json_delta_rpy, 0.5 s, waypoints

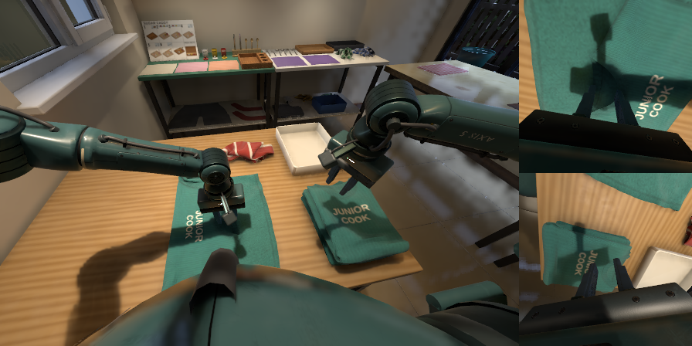R 359 -247 970, 14 0 -99, 86 49 12, 30. L 401 31 828, 0 0 -100, 1 100 0, 34. Base. Head -10 46. Camera 109 -14 1307, 68 -12 -72, -17 -99 0

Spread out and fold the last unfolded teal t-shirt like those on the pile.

{"right": {"position": {"x": 0.0, "y": 0.0, "z": 0.1}}, "left": {"position": {"x": -0.6, "y": -2.9, "z": -14.2}}, "base": {"forward": -0.1, "left": 0.0, "turn_left": 0.0}}
